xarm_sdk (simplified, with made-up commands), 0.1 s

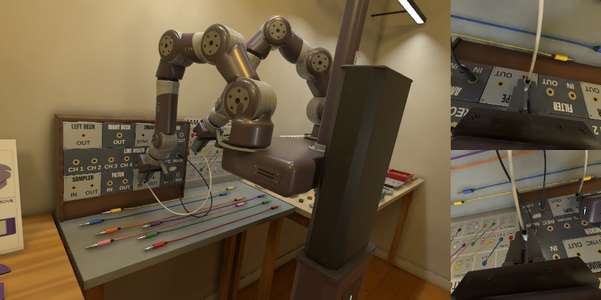R 407 81 251, 64 0 -77, -1 100 0, 12. L 476 256 124, 62 0 -79, -1 100 0, 12. Base. Camera -371 647 456, 72 -66 -21, -65 -75 12
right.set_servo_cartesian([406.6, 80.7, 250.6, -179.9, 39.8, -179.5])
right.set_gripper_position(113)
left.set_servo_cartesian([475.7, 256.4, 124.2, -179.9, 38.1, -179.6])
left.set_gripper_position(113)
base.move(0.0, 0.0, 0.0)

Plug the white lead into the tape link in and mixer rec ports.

right.set_servo_cartesian([407.7, 80.4, 250.2, -179.9, 39.7, -179.5])
right.set_gripper_position(5)
left.set_servo_cartesian([483.0, 256.7, 125.5, -180.0, 39.3, -179.8])
left.set_gripper_position(2)
base.move(0.2, 0.0, 0.0)
